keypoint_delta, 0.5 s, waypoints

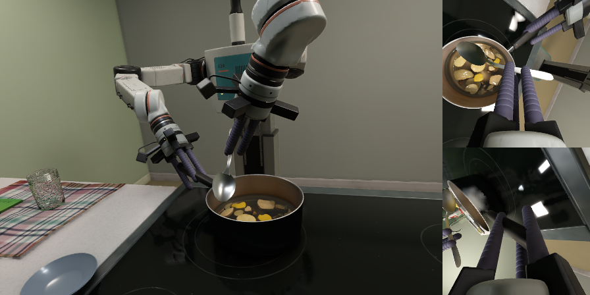R -86 250 556, 48 74 -48, -80 59 11, 35. L 11 148 470, -36 86 37, -30 -48 83, 16. Camera 304, -3 29 96, 100 9 0

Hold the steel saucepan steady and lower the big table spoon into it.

R500500500492506501507495499 L494525501515512486506496512
